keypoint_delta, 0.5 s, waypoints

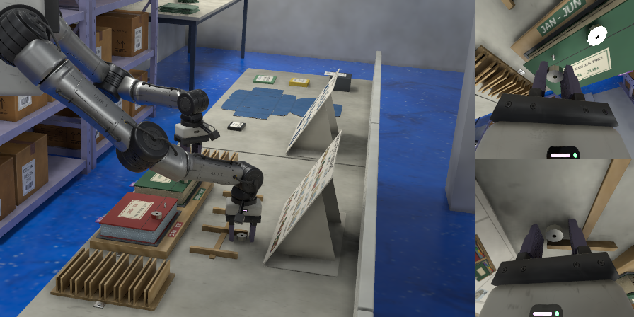R 61 847 1780, 0 100 0, -100 0 -6, 45. L -103 730 2084, 0 100 0, -82 0 -58, 26. Base. Camera 862, 2 33 94, 100 -6 0

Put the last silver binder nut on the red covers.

R500500500460499498540500503 L500500500521499515479499485 B500500500
